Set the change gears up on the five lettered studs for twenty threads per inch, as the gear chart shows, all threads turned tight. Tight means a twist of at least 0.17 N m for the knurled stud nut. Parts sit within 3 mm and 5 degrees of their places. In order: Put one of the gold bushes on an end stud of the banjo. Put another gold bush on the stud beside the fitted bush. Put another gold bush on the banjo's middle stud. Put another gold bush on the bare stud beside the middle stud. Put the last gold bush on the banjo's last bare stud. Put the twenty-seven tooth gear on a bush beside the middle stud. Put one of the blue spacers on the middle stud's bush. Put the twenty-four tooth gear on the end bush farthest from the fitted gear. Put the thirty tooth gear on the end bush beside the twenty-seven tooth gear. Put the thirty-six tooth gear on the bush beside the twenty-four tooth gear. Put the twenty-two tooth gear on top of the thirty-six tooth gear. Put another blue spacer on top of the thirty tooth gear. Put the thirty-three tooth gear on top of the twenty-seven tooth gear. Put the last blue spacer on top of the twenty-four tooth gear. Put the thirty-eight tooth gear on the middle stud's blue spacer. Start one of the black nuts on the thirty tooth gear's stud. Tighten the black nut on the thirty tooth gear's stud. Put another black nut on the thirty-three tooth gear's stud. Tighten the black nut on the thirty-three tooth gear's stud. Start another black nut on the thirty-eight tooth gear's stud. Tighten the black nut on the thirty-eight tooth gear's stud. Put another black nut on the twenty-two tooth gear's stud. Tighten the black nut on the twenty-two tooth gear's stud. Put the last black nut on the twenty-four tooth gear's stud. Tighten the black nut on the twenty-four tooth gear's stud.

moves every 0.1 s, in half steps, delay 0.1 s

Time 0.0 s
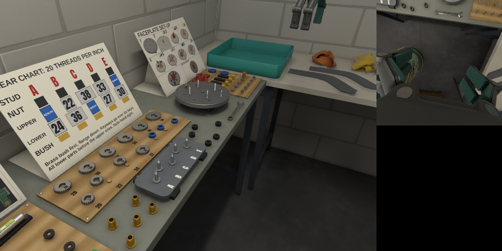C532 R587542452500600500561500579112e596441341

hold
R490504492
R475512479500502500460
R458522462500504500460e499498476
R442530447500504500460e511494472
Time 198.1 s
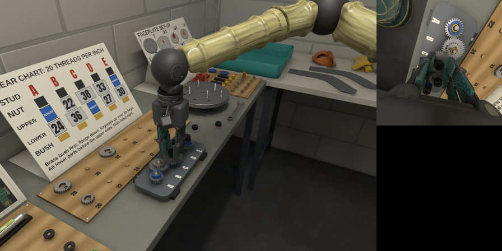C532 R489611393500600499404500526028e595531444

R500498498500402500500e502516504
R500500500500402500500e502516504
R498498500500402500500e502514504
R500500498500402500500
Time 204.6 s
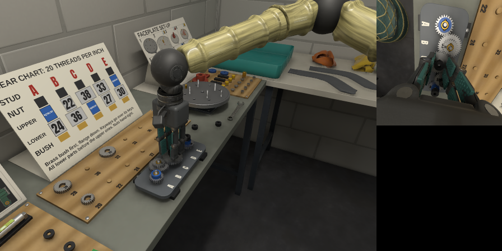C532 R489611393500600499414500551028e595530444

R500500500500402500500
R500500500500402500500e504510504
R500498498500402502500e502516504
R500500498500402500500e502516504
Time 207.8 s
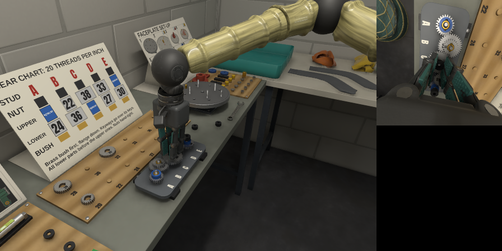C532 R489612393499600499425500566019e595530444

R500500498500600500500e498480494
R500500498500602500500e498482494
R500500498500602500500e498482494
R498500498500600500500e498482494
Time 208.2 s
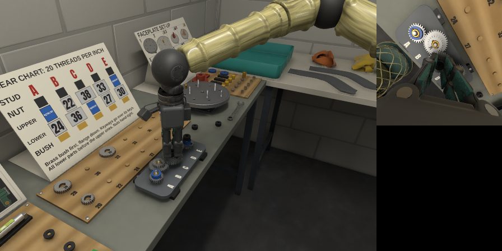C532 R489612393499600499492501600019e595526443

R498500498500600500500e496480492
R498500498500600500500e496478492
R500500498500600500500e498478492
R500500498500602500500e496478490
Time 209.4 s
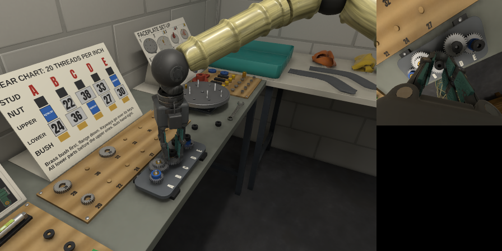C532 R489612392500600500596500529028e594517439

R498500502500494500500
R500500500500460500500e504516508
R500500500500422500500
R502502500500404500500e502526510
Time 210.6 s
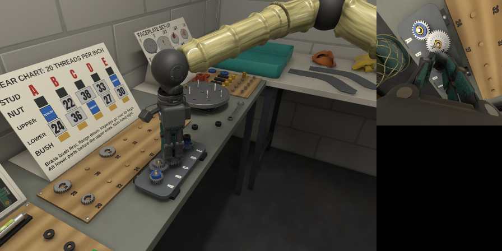C532 R489611393500600499461501592028e595528443

R500500500500398500500e500516504
R500500498500398500500e502522506
R500500498500400500500
R500500500500400500500e502514504
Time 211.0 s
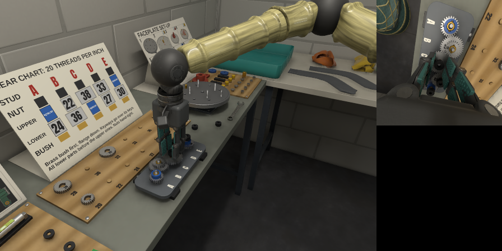C532 R489611393500600499408500538028e595532445

R500500500500398500500
R500500500500398500500e502516504
R498498498500400502500
R500500498500400500500e502516504
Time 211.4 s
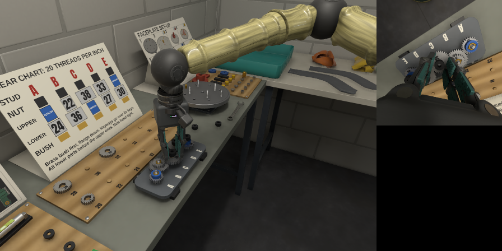C532 R489611393500600499408500462028e595535445

R500500498500400500500
R500502500500400500500e500512502
R500500500500398500500e504514504
R500500500500398500500e504514504
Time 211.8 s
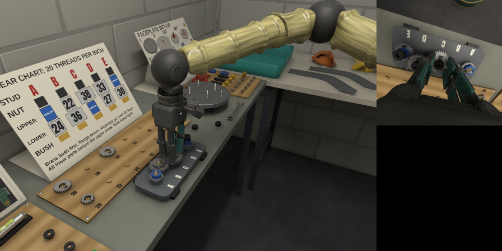C532 R489611393500600500470499405028e596539446

R500500500500400500472e500514502
R500500498500432500500
R500500498500472500500
hold
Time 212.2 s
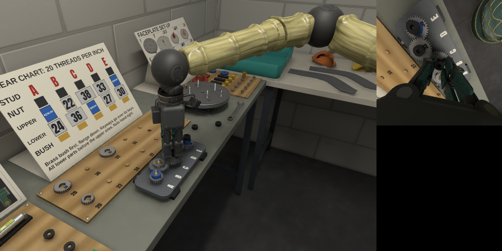C532 R489612393500600500527500404019e596540446

R500498498500502500500
R500498500500532500500e500498500
R500498500500572500500e502494500
R500498500500594500500e500488498
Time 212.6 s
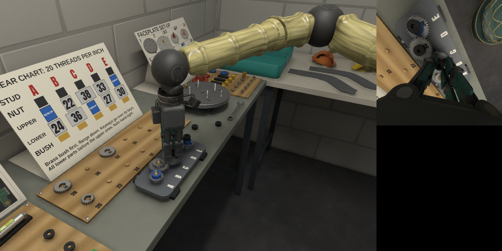C532 R489612393500600500520500402019e596540446

R500498498500600500500e500488498
R500498498500600500500e498492498
R500498498500600500500
R500498498500600500500e496488496
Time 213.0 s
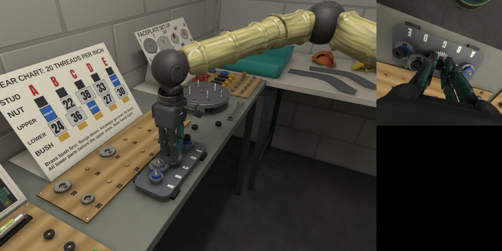C532 R489612393500600499448499414019e596538446

R500498498500600500500
R500498500500600500500e498486496
R500498498500600500500e500490498
R500498498500602500500
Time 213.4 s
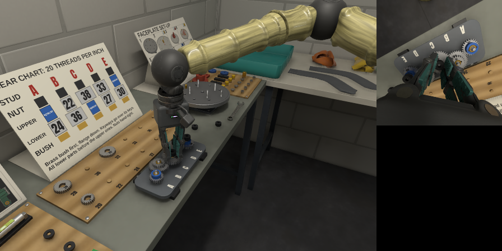C532 R489612393500600499401499485019e596534445

R500498498500600500500e498482496
R500498498500600500500e498488496
R500498500500600500500e498486496
R500498500500600500500e496484494
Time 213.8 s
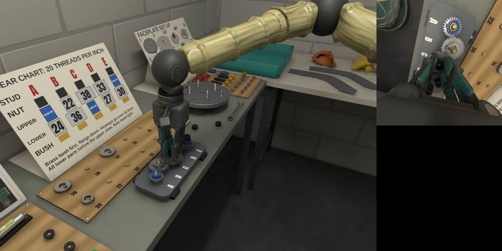C532 R489612393499600499413500550019e595531444

R498498500500600500500e496482494
R498498500500602500500e496482494
R498498498500602500500e496482494
R500498498500600500500
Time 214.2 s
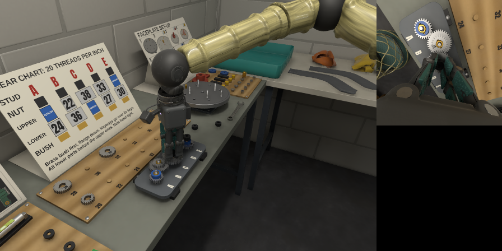C532 R489612393499600499473500596019e595528443

R500498498500600500500e496480492
R500498500500600500500
R498498500500600500500e496480492
R498498498500602500500e496480492
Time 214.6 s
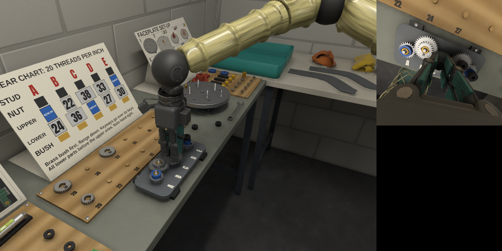C532 R489612393499600499556501583019e594522441

R498498498500604500500e496476490
R500498498500604500500e496476490
R500498498500604500500
R500496498500582500500e496478490
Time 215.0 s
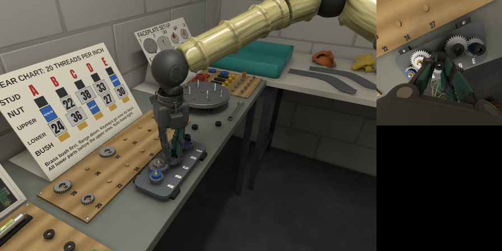C532 R489612393500600499598500520019e593516439

R498496498500542500500
hold
hold
R500498498500514500500
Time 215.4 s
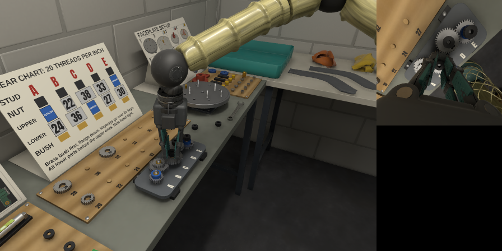C532 R489612393500600499600500493019e593515438

R500498498500524500500
R500498498500518500500
hold
hold
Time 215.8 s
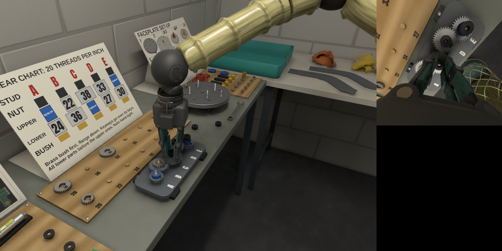C532 R489612393500600499598500481019e593514437

R498498498500500500510
R498498498500500500509
R500498500
hold
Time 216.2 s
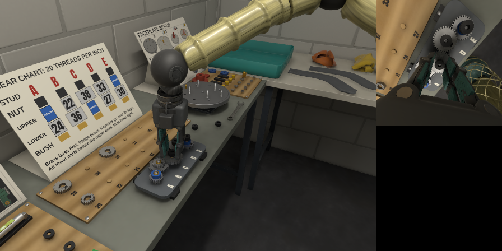C532 R489612392500600499598500481028e593514437

R500496500
R500482500500498500500e508500504
R502468506500492500505
R509466524500476500500
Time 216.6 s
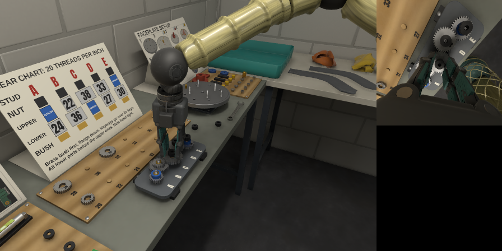C532 R489609393500600499598500482028e594513438

R514472541500460500500e533504518
R517482557500442500500e541518526
R521490567500426500500e545526530
R523496569500418500500e545526528
